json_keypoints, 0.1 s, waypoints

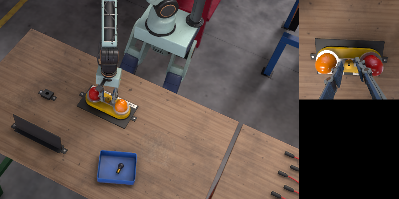R 503 -34 73, 0 0 -100, 29 -96 0, 37. Camera 1472 436 1646, -55 -16 -82, -42 90 10
{"arm": {"points": [502.9, -34.1, 192.7, 494.5, -6.5, 72.8, 510.7, -60.7, 72.6]}}

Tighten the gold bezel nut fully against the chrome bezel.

{"arm": {"points": [503.1, -34.1, 191.9, 498.2, -18.5, 72.0, 506.8, -48.8, 71.9]}}
